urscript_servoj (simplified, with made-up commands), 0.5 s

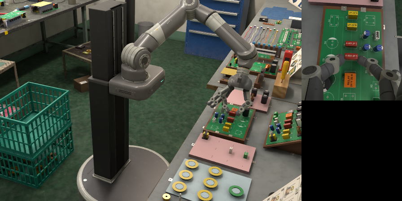R joints -68 56 -69 105 5 66 156, 566 35 62, 0 -53 -85, -100 -1 1, 26, tips 0 -27 177, 30 114 165, 0 22 178, -30 107 171. Torso joints 656. Base. Camera 777 -1396 881, -36 79 -49, 90 43 3
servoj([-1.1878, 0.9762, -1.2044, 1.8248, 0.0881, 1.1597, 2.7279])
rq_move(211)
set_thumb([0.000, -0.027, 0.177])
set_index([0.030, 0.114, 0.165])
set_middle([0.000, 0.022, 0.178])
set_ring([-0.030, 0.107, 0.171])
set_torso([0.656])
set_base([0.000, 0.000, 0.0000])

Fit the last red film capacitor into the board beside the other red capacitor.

servoj([-1.2056, 1.0212, -1.2292, 1.8328, 0.1392, 1.1505, 2.6987])
rq_move(236)
set_thumb([0.000, -0.021, 0.175])
set_middle([0.000, 0.010, 0.174])
set_ring([-0.030, 0.109, 0.170])
